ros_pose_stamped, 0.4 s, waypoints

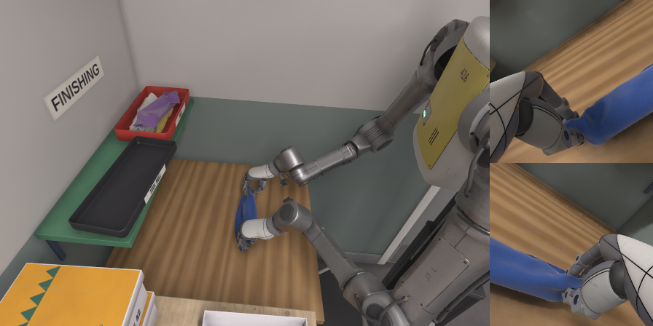R 555 -97 42, 8 6 -99, 99 13 9, 0, tips 19 50 131, 26 65 136, 6 59 133, -11 57 132. L 498 119 43, 10 -4 -99, -96 -27 -8, 0, tips 17 -41 135, 25 -57 137, 7 -55 136, -11 -52 131. Base. Camera 363 647 885, 22 -71 -66, -94 -33 4
right_pose: {position: {x: 0.5554, y: -0.0967, z: 0.0417}, orientation: {x: 0.656, y: 0.753, z: 0.052, w: 0.010}}
right_gripper: {position: 0.0000}
right_thumb: {thumb_x: 0.0187, thumb_y: 0.0497, thumb_z: 0.1309}
right_index: {index_x: 0.0258, index_y: 0.0650, index_z: 0.1355}
right_middle: {middle_x: 0.0063, middle_y: 0.0591, middle_z: 0.1333}
right_ring: {ring_x: -0.0113, ring_y: 0.0573, ring_z: 0.1315}
left_pose: {position: {x: 0.4977, y: 0.1193, z: 0.0430}, orientation: {x: -0.796, y: 0.603, z: -0.052, w: 0.014}}
left_gripper: {position: 0.0000}
left_thumb: {thumb_x: 0.0169, thumb_y: -0.0413, thumb_z: 0.1351}
left_index: {index_x: 0.0254, index_y: -0.0568, index_z: 0.1365}
left_middle: {middle_x: 0.0074, middle_y: -0.0547, middle_z: 0.1361}
left_ring: {ring_x: -0.0110, ring_y: -0.0517, ring_z: 0.1309}
base: {forward: 0.0000, left: 0.0000, turn_left: 0.000}

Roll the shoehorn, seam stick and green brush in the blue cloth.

right_pose: {position: {x: 0.5559, y: -0.0975, z: 0.0553}, orientation: {x: 0.656, y: 0.753, z: 0.052, w: 0.010}}
right_thumb: {thumb_x: 0.0197, thumb_y: 0.0665, thumb_z: 0.1229}
right_index: {index_x: 0.0226, index_y: 0.0473, index_z: 0.1285}
right_middle: {middle_x: 0.0061, middle_y: 0.0560, middle_z: 0.1319}
right_ring: {ring_x: -0.0113, ring_y: 0.0572, ring_z: 0.1315}
left_pose: {position: {x: 0.4983, y: 0.1188, z: 0.0563}, orientation: {x: -0.796, y: 0.603, z: -0.052, w: 0.014}}
left_thumb: {thumb_x: 0.0205, thumb_y: -0.0729, thumb_z: 0.1206}
left_index: {index_x: 0.0206, index_y: -0.0367, index_z: 0.1278}
left_middle: {middle_x: 0.0059, middle_y: -0.0445, middle_z: 0.1308}
left_ring: {ring_x: -0.0110, ring_y: -0.0516, ring_z: 0.1309}
base: {forward: 0.0001, left: 0.0000, turn_left: 0.000}
